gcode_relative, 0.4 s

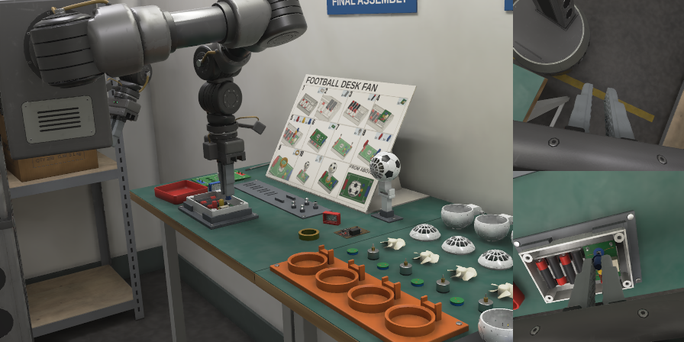R 395 -6 63, 0 0 -100, 14 -99 0, 10. L 211 442 119, -46 -18 -87, -37 93 0, 16. Base. Camera -32 -1339 469, 34 91 -25, 93 -37 -6

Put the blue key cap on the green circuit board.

T1 G91 G1 X0.6 Y0.5 Z-8.4 A0.0 B0.0 C0.0 S7.1
